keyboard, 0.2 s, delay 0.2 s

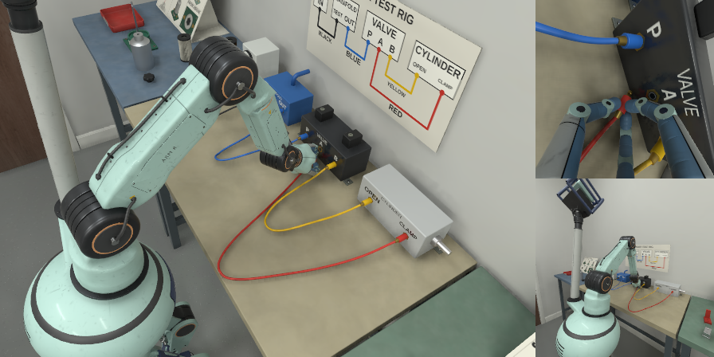R 160 906 931, 46 65 60, 89 -36 -29, 11, tips 0 -15 146, 8 5 144, -13 10 146. Base. Camera 924, 2 73 68, 100 -2 0

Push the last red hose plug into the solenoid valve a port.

> a4 w3 q2 x2 thumb 0 -2 0 index 1 1 0 middle -3 2 1
